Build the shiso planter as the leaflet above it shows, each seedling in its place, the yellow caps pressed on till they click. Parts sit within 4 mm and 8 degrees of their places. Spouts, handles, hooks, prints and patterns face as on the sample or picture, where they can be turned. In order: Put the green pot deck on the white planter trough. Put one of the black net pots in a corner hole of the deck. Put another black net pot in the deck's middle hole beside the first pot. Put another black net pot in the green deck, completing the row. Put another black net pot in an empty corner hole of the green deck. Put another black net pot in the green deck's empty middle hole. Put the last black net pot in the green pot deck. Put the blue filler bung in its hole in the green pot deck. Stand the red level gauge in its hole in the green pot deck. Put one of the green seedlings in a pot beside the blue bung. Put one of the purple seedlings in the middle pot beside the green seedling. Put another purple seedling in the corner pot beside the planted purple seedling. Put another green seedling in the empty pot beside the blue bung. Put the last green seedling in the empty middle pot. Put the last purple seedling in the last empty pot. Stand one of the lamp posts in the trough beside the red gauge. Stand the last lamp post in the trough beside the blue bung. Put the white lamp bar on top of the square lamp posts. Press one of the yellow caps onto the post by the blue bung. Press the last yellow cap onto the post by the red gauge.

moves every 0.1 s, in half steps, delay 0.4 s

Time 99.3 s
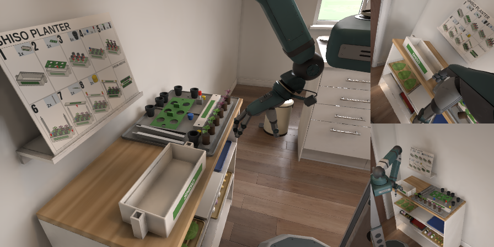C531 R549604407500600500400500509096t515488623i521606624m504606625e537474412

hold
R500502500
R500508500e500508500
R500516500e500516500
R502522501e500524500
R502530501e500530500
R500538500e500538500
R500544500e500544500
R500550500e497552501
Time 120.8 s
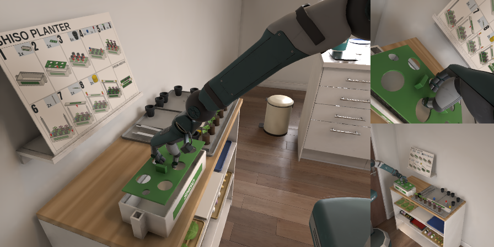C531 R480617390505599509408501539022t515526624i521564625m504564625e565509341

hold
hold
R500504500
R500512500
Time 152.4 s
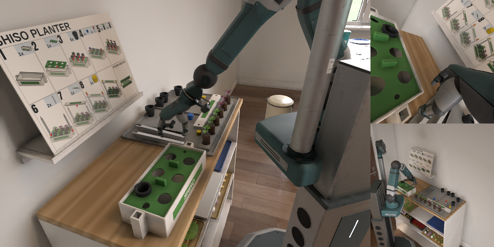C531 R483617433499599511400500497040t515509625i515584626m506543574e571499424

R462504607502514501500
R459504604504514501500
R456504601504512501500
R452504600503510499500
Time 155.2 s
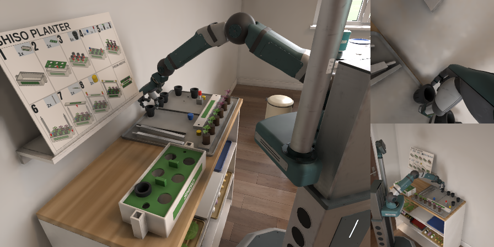C531 R450631514506598516405500532035t515512625i515581626m506543574e541536460

Rt500504500i500496500m500500501
Ri500495500
Rt500502500i500498500m500500501
Rt500506499i500494499m500500498
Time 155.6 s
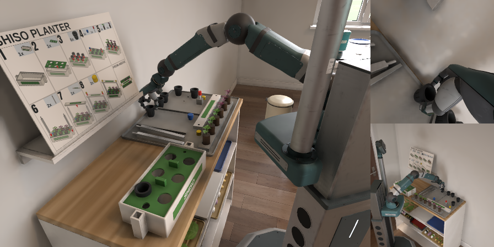C531 R450631514506598517405500532030t515515624i515577625m506543574e541536460

Rt500510499i501490498m500500497
Rm500500497
Rt500511499i501489499m500500497
Rm500500497
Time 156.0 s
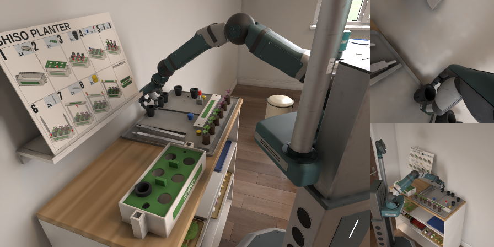C531 R450631514506598517405500532028t515516624i515575625m506543574e541536460

Rm500500497
Rm500500497
R500498500
R503490499m500500497
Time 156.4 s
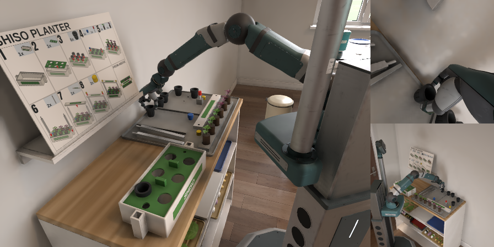C531 R450631514506598517405500532026t515518624i515574625m506543570e541536460

R506480494
R521468478
R537460462500498500500m500501498
R555456447
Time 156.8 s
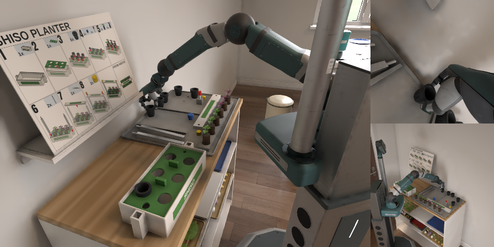C531 R450631514506598517405500532026t515518624i515574626m506543567e541536460

R565456436500496500500
R566456428500496500500
R562460422498494499500
R552468412499490497500
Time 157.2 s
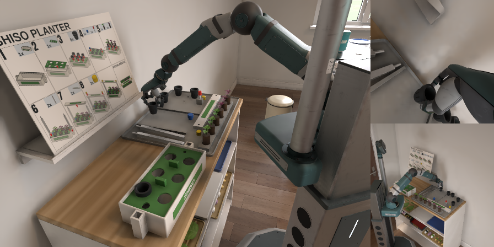C531 R456624509505598517405500531026t515518624i515574626m506544564e545528456

R542474405499488497500
R530478398499486497500
R519482392498482499500
R511488390498480499500
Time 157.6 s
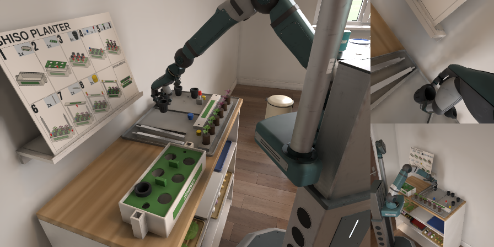C531 R471614490504598517403499526026t515518624i515574626m506544563e560509444

R505490389498480499500
R500492387498478499500
R496496386498476499500
R492498385498476499500
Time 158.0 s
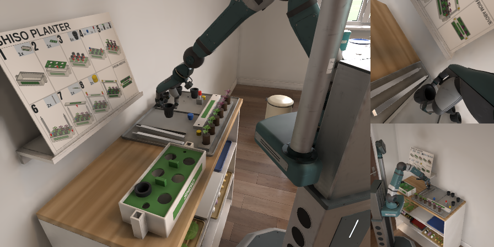C531 R476610471502598518401500515026t515518624i515574626m506544563e567503437

R489498386498476499500
R488500385498476499500
R488500385498476499500
R488500385500476500500
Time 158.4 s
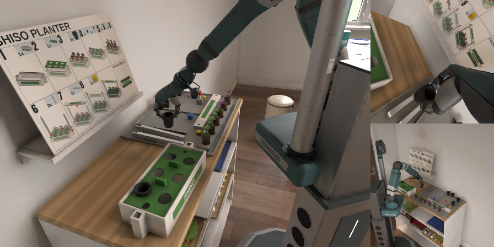C531 R477609448500598518400500499026t515518624i515574626m506544563e571499429

R487500387500476500500
R487502392498478499500
R490502401498480499500
R491504412499482502500
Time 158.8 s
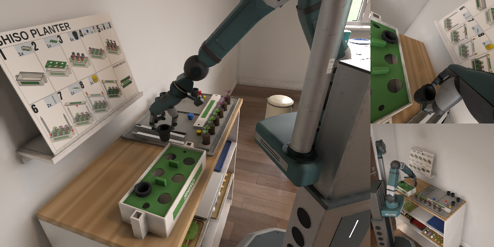C531 R475609425497598518402500481026t515518624i515574626m506544563e571499423

R493508425499486502500
R495512441498490499500
R496514458498492499500
R500514477
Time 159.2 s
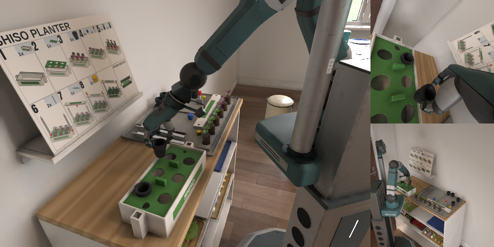C531 R473609404494598517406500466026t515518624i515574626m506544563e569500417

R501512490
R501508496
hold
hold
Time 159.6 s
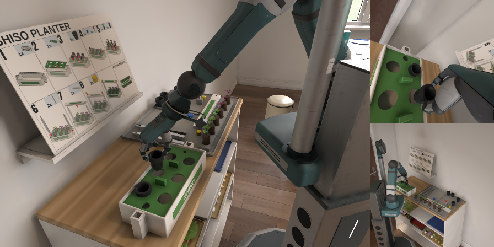C531 R472612393493598516409500459026t515518624i515574626m506544563e566502413

hold
R502508501
R502520501
R500530500
R500534500
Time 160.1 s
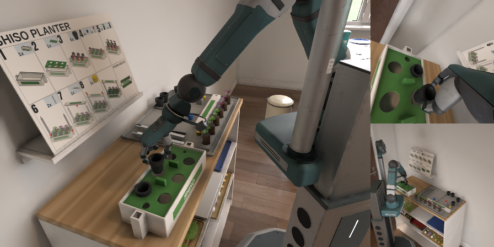C531 R472613392493599516409500459026t515518624i515574626m506544563e565502412

R500534500
R500532500
R500522500
R499512502
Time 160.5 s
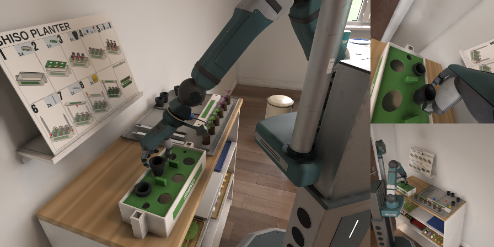C531 R472617392493599516409500459026t515518624i515574626m506544563e563503412

hold
R502502501
hold
hold
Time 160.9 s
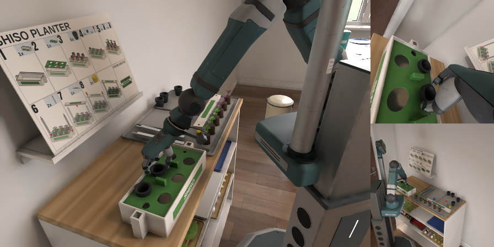C531 R472624392493599516409500459026t515518624i515574626m506544563e559506411

Rt500505499i501495499
Rt500499500i501500500
Rt500498500i500502500
Rt500496500i500504500
Rt500496500i500507500m500499503
Ri500507500m500500506
Rm500500506
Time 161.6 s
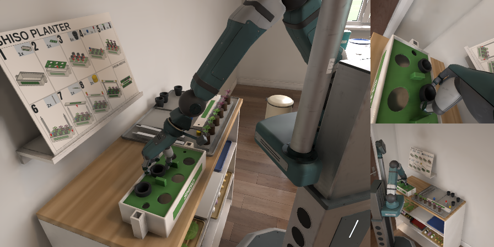C531 R472624392493599516409500459028t515517624i515574625m506544563e558506411

Ri501504500m500500506
Rt501500500i501502500m500500505
Rt501502500i501501500m500500504
Rt500506500i500495500m500500502
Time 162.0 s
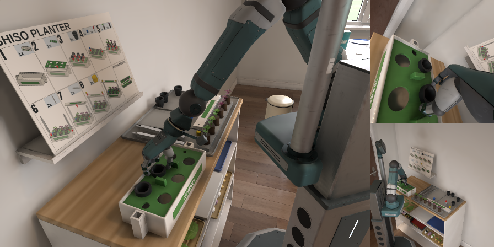C531 R472624392493599516409500459034t515512624i515579625m506544566e558506411

Rt500510499i500490499m500500497
Rt501511499i501488499
R500496500t501508499
R500486500t500500501i500501500m500500497
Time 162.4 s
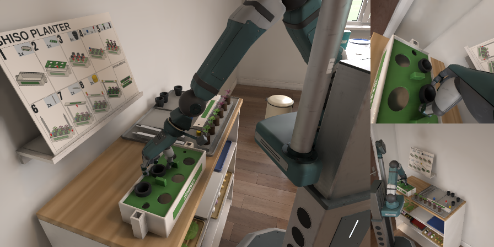C531 R472624392493599516409500459035t515512624i515582625m506544573e558506411

R500472511500502500500t500499500i500501500m500500499
R505462529500506500500m500500501
R510466555500510500500t500498500i500501500
R516476582500516500500t500496500i500504500
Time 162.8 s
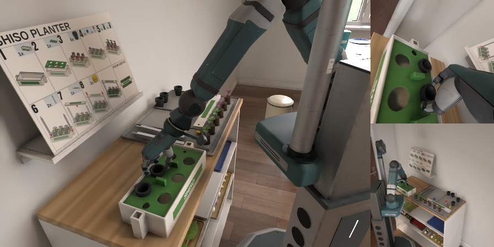C531 R472624392493599516409500459026t515518624i516575625m506544570e559506411

R517488602500520500500t500494500i500507500m500500502
R518498610500524500500t500494500m500500503
R518502612500524500500
R518506612500524500500m500500502
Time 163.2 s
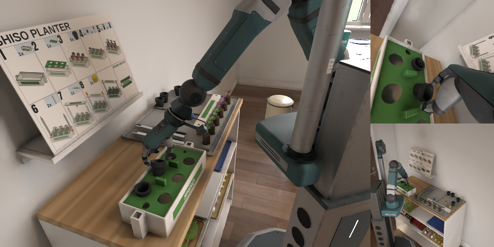C531 R473617398494598516407500463029t515517624i515577625m506544570e564503414

R512508615502524501500i500501500
R507508617503524499500t500499500
R503508618501524498500
R499508616500524500500
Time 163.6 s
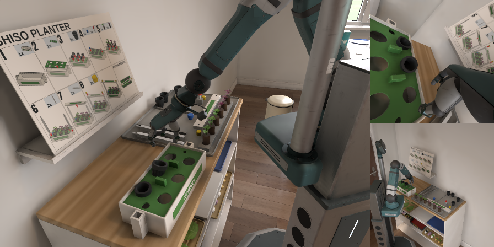C531 R477616420496599517402500479038t515510624i515584625m506544573e567501421

R495508617502522501500
R493508616502522501500
R488508617500522500500
R487508614500520500500
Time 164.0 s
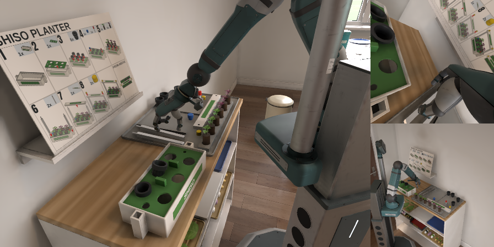C531 R478618444500599517400500497040t515509624i515584625m506544574e566501428

R485508614502518501500
R483506613502516501500
R482506612502516501500
R479508613502516501500
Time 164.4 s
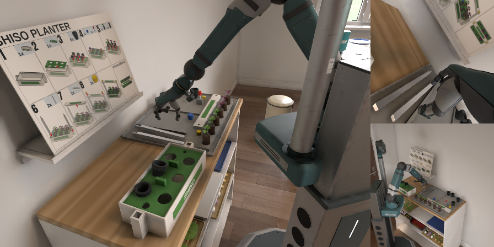C531 R475620471503599516401500516040t515509624i515584625m506544574e561507439

R480508612502514501500
R480506612502514501500
R477506606500512500500
R477506600500512500500
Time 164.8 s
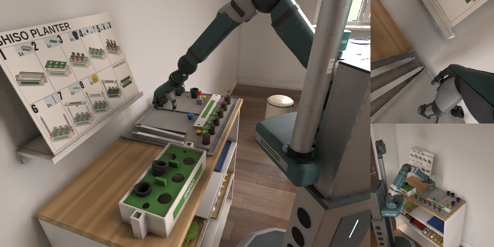C531 R471621492505599516404500527040t515509624i515584625m506544574e557512447

R479506590501510503500
R483506579501508503500
R486504565502506501500
R486502550502504501500
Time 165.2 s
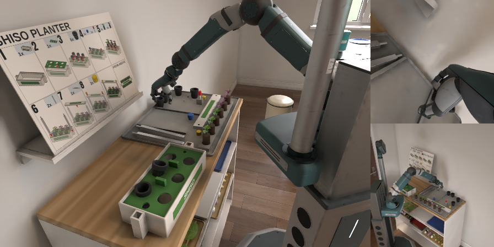C531 R465623515507599516407501537040t515509624i515584625m506544574e551522458

R492500535
R496500522502502501500
R498500512
hold
